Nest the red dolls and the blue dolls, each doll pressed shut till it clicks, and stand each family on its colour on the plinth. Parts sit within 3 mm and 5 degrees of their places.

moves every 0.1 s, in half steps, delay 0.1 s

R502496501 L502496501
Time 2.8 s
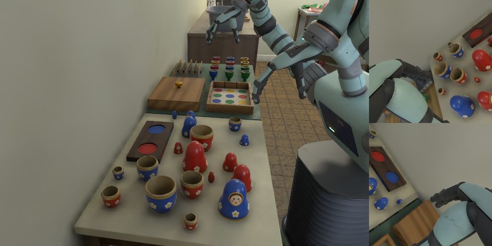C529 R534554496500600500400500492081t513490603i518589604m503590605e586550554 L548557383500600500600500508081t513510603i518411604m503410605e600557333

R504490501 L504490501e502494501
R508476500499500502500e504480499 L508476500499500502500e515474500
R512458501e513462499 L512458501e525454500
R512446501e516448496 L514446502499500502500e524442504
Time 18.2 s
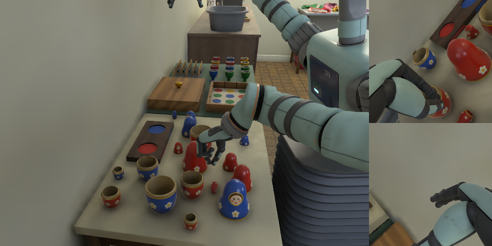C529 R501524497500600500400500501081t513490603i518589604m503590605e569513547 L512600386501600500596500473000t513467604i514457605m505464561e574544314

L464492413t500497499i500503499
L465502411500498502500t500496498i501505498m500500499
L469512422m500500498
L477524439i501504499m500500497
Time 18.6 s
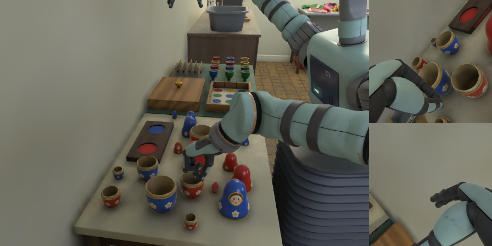C529 R501524497500600500400500501081t513490603i518589604m503590605e569513547 L505599369500600501596500473000t513466605i514457605m505463562e581543312

L485528460
L494524481
L499518494
L500508498
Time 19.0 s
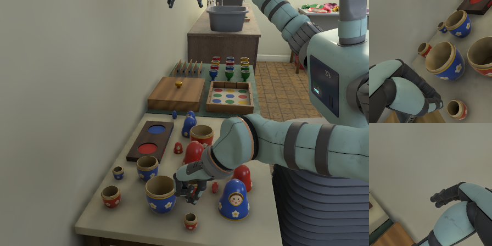C529 R501524497500600500400500501081t513490603i518589604m503590605e569513547 L501606359500600500596500473000t513466604i514457606m505463559e582544311

L502502500
hold
hold
Lt500497499
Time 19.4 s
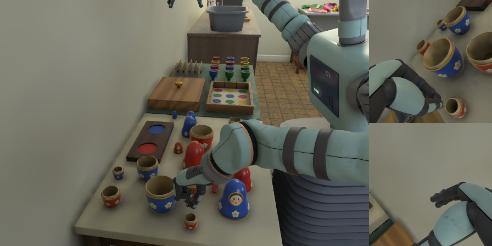C529 R501524497500600500400500501081t513490603i518589604m503590605e569513547 L501607359500600500596500474000t512466604i514457605m505463559e582544311

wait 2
L510494513496502501500i500503499
L519492528494504503500t500501500i499498500
L527488546491504505500t500509500i499489501m500500502
L533486558487506504500t500513500i498482501m500500503
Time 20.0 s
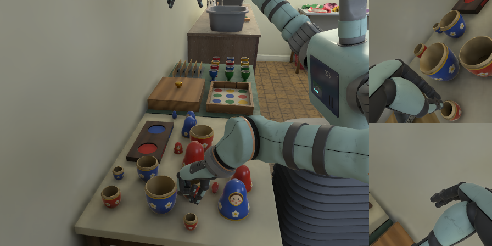C529 R501524497500600500400500501081t513490603i518589604m503590605e569513547 L504606364498600496596501471000t512468605i514455606m505463560e582544311

L540484569485508506500t500512500i499486500e468500514
L545486576483508506500
L545496576483508506500
L542508572483508506500
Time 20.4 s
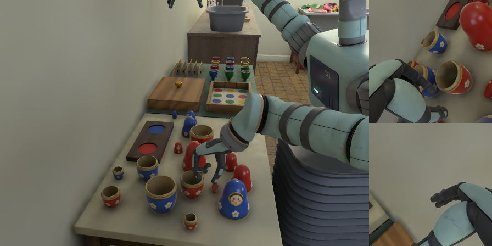C529 R501524497500600500400500501081t513490603i518589604m503590605e569513547 L512604378493599485594502466014t512479605i513441606m505463562e576545313

L533524556485506506500
L524534537489506505500
L514532520492504503500
L507524507
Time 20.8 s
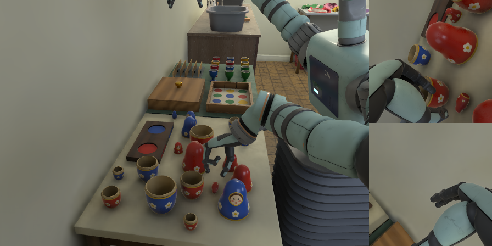C529 R501524497500600500400500501081t513490603i518589604m503590605e569513547 L518611388488596475592502462015t512480605i513441606m505463562e563552319

L504514502498502502500
L502504500
hold
hold
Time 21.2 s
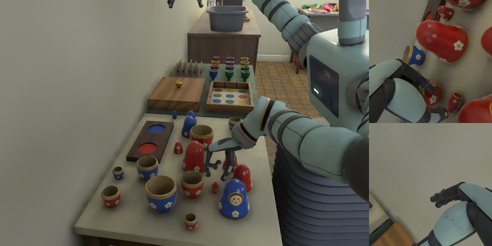C529 R501524497500600500400500501081t513490603i518589604m503590605e569513547 L518613389487596474592502461015t512480605i513441606m505463562e562554320

L502514498498502500500
L502528498498504498500
L502530498
L502528498
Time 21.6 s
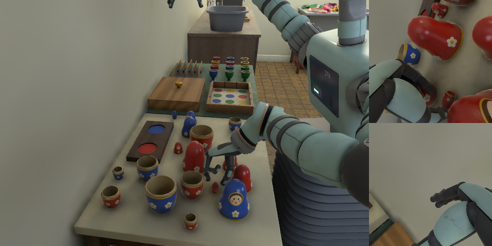C529 R501524497500600500400500501081t513490603i518589604m503590605e569513547 L518617388487596473591501459015t512480605i513441606m505463562e562555320

L502520500
L502512500
L502504500
hold
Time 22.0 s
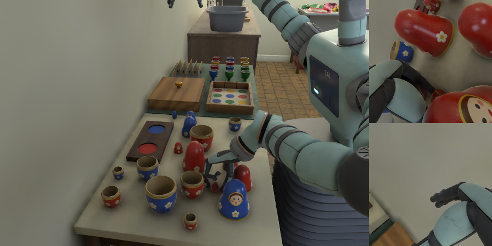C529 R501524497500600500400500501081t513490603i518589604m503590605e569513547 L518622388487596473591501459015t512480605i513441606m505463562e562559320

hold
Lt500494500i500506500
hold
Lt500494500i500506500
Lt500495500i500506500
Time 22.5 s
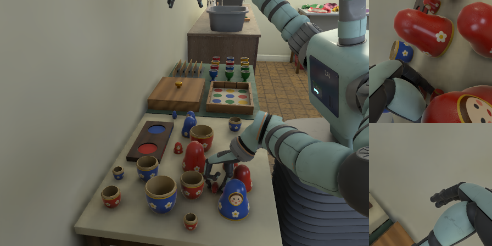C529 R501524497500600500400500501081t513490603i518589604m503590605e569513547 L518622388487596474591501459008t512475605i513446606m505463562e562559320

Lt500495500i500507500
Lt501498499i501505498
Li501504498m500500498
L502498500
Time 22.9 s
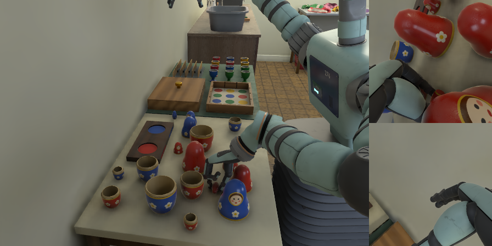C529 R501524497500600500400500501081t513490603i518589604m503590605e569513547 L518622388487596474591501459007t513475605i513449606m505463562e562559320

Lt500497499i500502499m500500498
hold
hold
L502480500
L504462502502502500500
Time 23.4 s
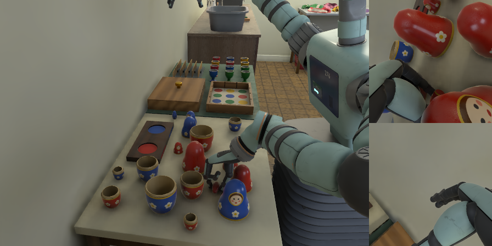C529 R501524497500600500400500501081t513490603i518589604m503590605e569513547 L518622388487596474591501459007t513475604i513448605m505463560e562558320

L505444507506508499500
L512432516511514495500
L525438541515518492500
L536452567518522488500e487476510
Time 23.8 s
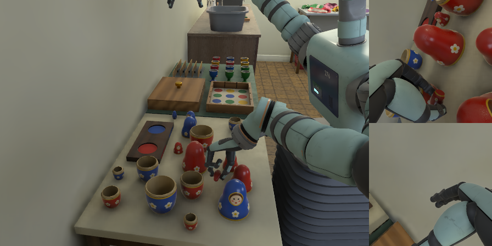C529 R501524497500600500400500501081t513490603i518589604m503590605e569513547 L520609391488597480588501453007t513475604i513448605m505463560e565551318

L541472580518526488500e472510519
L544488586518526488500e461586525
L546500584513526490500e457660539
L547504580511524493500e460666562
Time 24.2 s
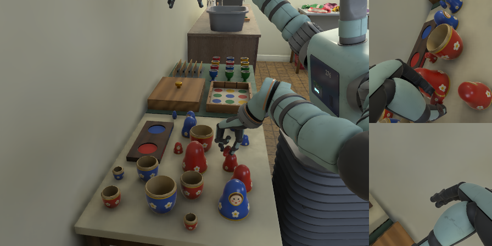C529 R501524498500600500400500501081t513490603i518589604m503590605e569513547 L529605410494600494577501437007t512475604i513448605m505463560e557567325

L545518578506522497500e465626572
L541532576502524500500e471584569
L533546556498524504500e490564549
L522554533495524507500
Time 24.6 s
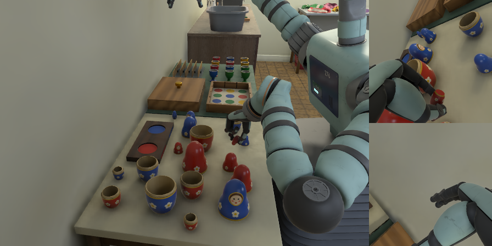C529 R501524497500600500400500501081t513490603i518589604m503590605e569513547 L537609425496600498566501425007t512475604i513448605m505463560e551585336

L510544515495524507500
L505530505495524507500
L504518500495526509500
L504512500495524509500
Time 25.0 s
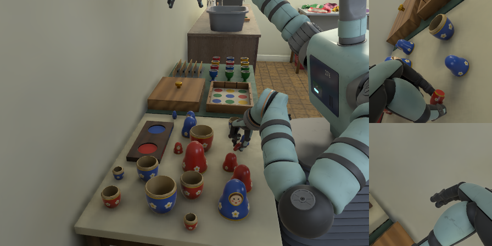C529 R501524497500600500400500501081t513490603i518589604m503590605e569513547 L540620429489599495549501413007t513475604i513448605m505463560e554594339

L504508500497514506500
L502504500
hold
hold
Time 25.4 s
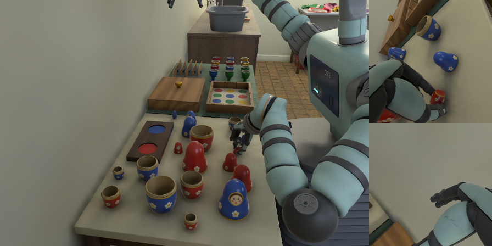C529 R501524497500600500400500501081t513490603i518589604m503590605e569513547 L540622430485599494541501409007t512475604i513448605m505463560e554595339

hold
Lt500498500i500501500
Lt500499500i500501500
Lt500501500i500499500
Lt500502500i500498500
Lt500503500i500497500
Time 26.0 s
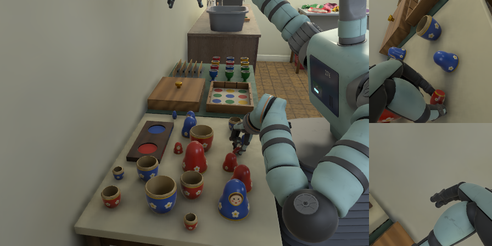C529 R501524497500600500400500501081t513490603i518589604m503590605e569513547 L540622430485599494541501409008t512476605i513447605m505463560e554595339

Lt500503500i500497500
Lt500505500i500494500m500500501
hold
Lm500500502
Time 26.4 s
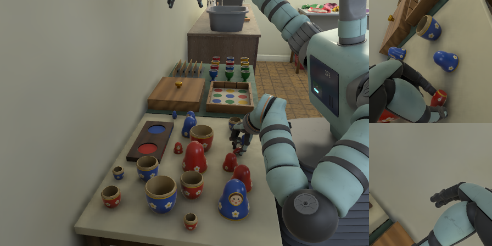C529 R501524497500600500400500501081t513490603i518589604m503590605e569513547 L540622430485599494541501409014t512480605i513443605m505463561e554595339

hold
hold
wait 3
Le493482495
Le475444489
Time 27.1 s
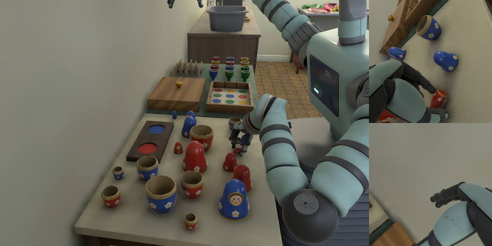C529 R501524497500600500400500501081t513490603i518589604m503590605e569513547 L540622430485599494541501409017t512482605i513440605m505463562e554593338

Le465416490
Le466410494
Le472410501
Le473412507
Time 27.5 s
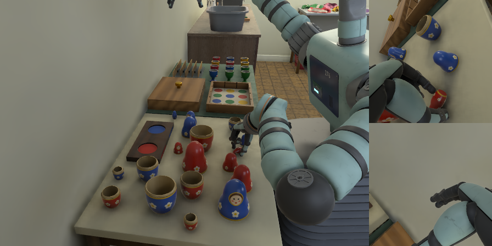C529 R501524497500600500400500501081t513490603i518589604m503590605e569513547 L540622430485599494541501409017t512482605i513440605m505463562e547574337

Le476414513
Le480422518
Le488450513
hold
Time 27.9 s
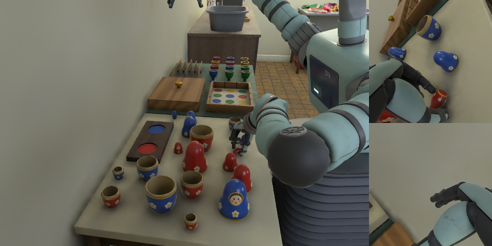C529 R501524497500600500400500501081t513490603i518589604m503590605e569513547 L540622430485599494541501409017t512482605i513440605m505463562e542559340

hold
hold
L502498498505498491500
L500498498510498481500
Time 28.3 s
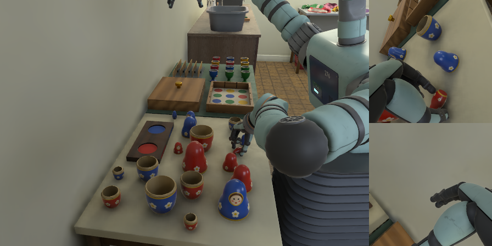C529 R501524497500600500400500501081t513490603i518589604m503590605e569513547 L540622430486599495541501409017t512482605i513440605m505463562e543558339

L498498498513498473500
L499498496514496469500
L499498496516496468500t501500500
L498498498516496468500
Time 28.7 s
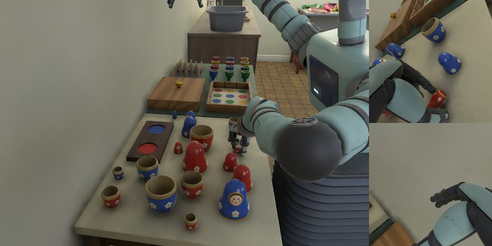C529 R501524497500600500400500501081t513490603i518589604m503590605e569513547 L540622429507600505544501410017t512482605i513440605m505463562e546556335

L496498498516496468500
L498500498516498468500
L498500498516496470500
L499500496516496470500
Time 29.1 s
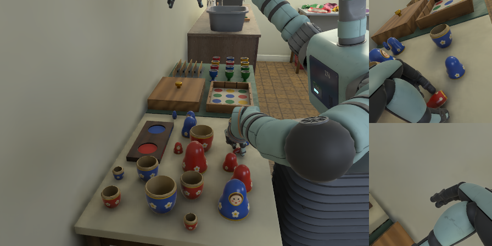C529 R501524497500600500400500501081t513490603i518589604m503590605e569513547 L540622429531593517546501411017t513482605i513440605m505463562e548555333

L499500496516496468500
L498500498516496470500
L500500500513498475500
L502500500510498481500
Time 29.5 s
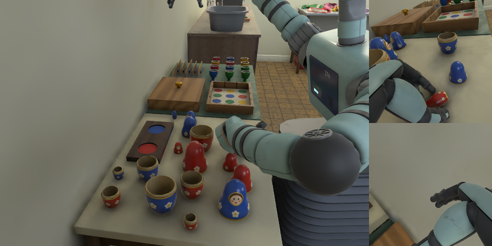C529 R501524497500600500400500501081t513490603i518589604m503590605e569513547 L539622429549583528549500413017t513482605i513440605m505463562e549560331

hold
hold
hold
hold
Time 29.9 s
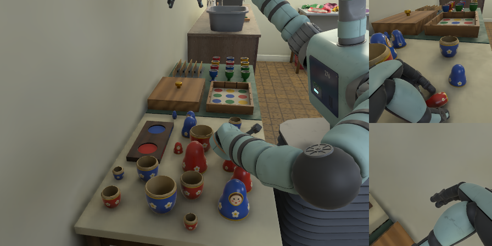C529 R501524497500600500400500501081t513490603i518589604m503590605e569513547 L539622429555577532550500413017t513482605i513440605m505463562e551565330

hold
hold
L504498500
Lt499500500e498498504
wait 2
Lt499497500i500503500
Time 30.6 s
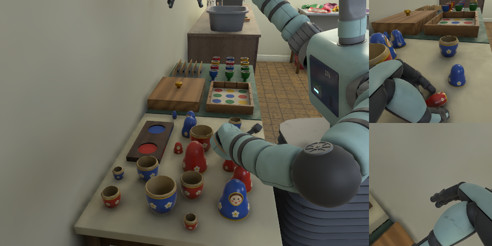C529 R501524497500600500400500501081t513490603i518589604m503590605e569513547 L540622429555577532550500413017t513482605i513440605m505463562e550564330

L502496500t500495500i500505500
Li500505500
Lt500495500i500506500
Lt500496500i500506500
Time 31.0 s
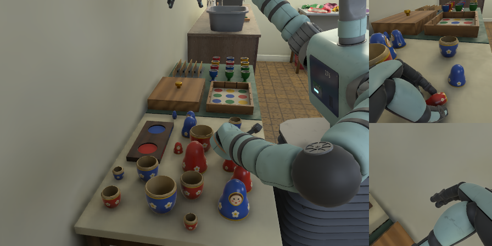C529 R501524497500600500400500501081t513490603i518589604m503590605e569513547 L540622429555577532550500413010t513477605i513446606m505463562e550564330

Lt499496500i500506500
Lt500499500i500502500
Lt500497499i501504499m500500499
Lm500500498
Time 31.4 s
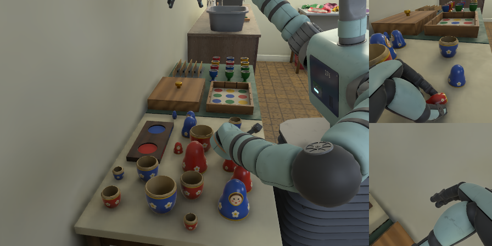C529 R501524497500600500400500501081t513490603i518589604m503590605e569513547 L540622429555577532550500413007t513476605i513448606m505463562e550564330

Li500503499
Lm500500498
hold
hold
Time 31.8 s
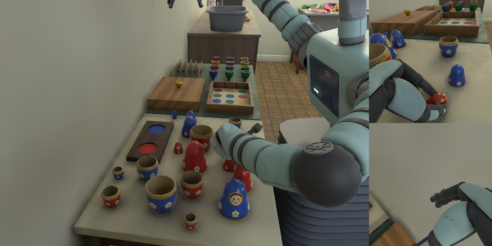C529 R501524497500600500400500501081t513490603i518589604m503590605e569513547 L540622429555577532550500413007t513475605i513449606m505463560e550564330

L502486498
L502476500495500505500
L504480500488498513500
L506488503483496520500
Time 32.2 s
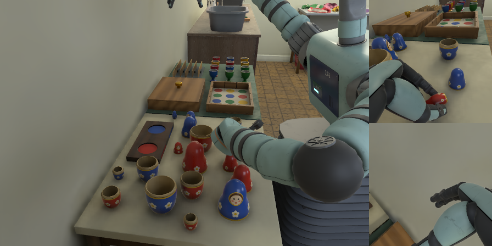C529 R501524497500600500400500501081t513490603i518589604m503590605e569513547 L539620429553579530550499413007t513475605i513449606m505463560e550561330

L504490502481494524500
L502490500479494526500e484430530
L502492500478496528500e486444529
L502494502478496530500e487472525
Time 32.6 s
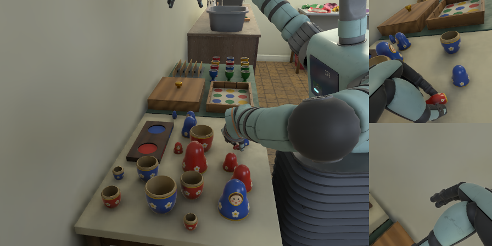C529 R501524497500600500400500501081t513490603i518589604m503590605e569513547 L539618429534593517554496416007t513475605i513449606m505463560e547545336

L500496502478494530500
L498496500478494530500
L498496500478494528500
L500496502478492528500
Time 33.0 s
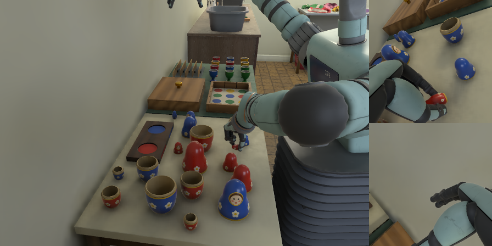C529 R501524497500600500400500501081t513490603i518589604m503590605e569513547 L538618428514599504558495419007t513475605i513449606m505463560e545544339

L500496502478494530500
L500498502476494529500
L500498502476494527500
L498498500478494528500
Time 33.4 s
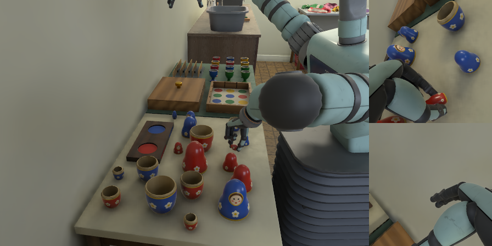C529 R501524497500600500400500501081t513490603i518589604m503590605e569513547 L537618428493599487563494423007t513475605i513449606m505463560e540543348

L498498500478494530500
L498498500476494529500e478486580
L500500500476494527500
L500500500478494528500
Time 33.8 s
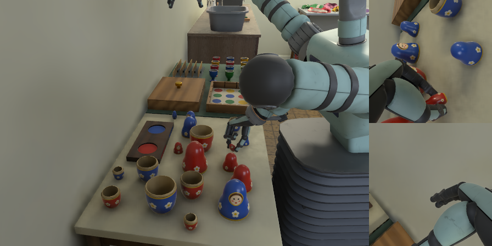C529 R501524498500600500400500501081t513490603i518589604m503590605e569513547 L535618428471590468568496427007t513475605i513449606m505463560e534540367

L498498500478494530500
L498498500476494529500
L498500500476494529500
L498500500478494528500
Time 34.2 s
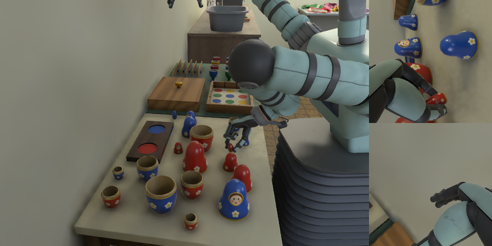C529 R501524498500600500400500501081t513490603i518589604m503590605e569513547 L533618427455575452572499431007t513475605i513449606m505463560e533538387

L500498500481496524500
L500498500483496520500
L500498498488496515500
L500498498493498509500
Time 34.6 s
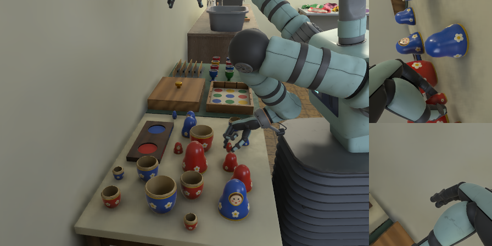C529 R501524498500600500400500501081t513490603i518589604m503590605e569513547 L533618427446561442574502433007t513475605i513449606m505463560e536537403

hold
L502500498500500502500
hold
hold
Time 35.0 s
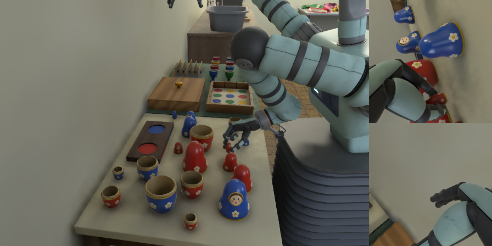C529 R501524498500600500400500501081t513490603i518589604m503590605e569513547 L532618427444559441574503433007t513475605i513449606m505463560e537537405

hold
hold
hold
L502496496
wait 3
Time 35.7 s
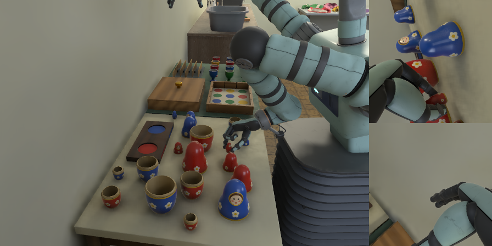C529 R501524498500600500400500501081t513490603i518589604m503590605e569513547 L532618427444559441574503433007t513475605i513449606m505463560e537537405

L502504498
L502510498
L502510498
L502508498
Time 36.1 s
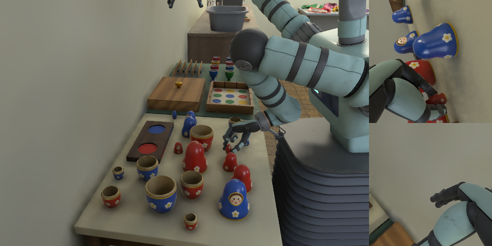C529 R501524498500600500400500501081t513490603i518589604m503590605e569513547 L532620427444559441574503433007t513475605i513449606m505463560e537538406

L502506498
hold
hold
L504498499
